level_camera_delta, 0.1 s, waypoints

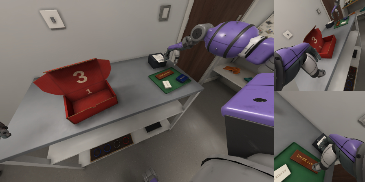R 222 323 558, -1 100 3, -55 -3 84, 62, tips 15 8 124, 21 85 125, 4 85 125, -12 86 122. L -373 267 51, 6 99 16, -29 17 -94, 40, tips 15 -19 125, 21 -75 125, 4 -74 125, -12 -75 121. Base. Head -33 48. Camera 442, 0 74 67, 100 0 0

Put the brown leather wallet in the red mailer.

R492543494500500500499t500500500i500499500m500500500r500499500 L500500500500501501501t500500500i500500500m500500501r500500500 B500499500 E502500
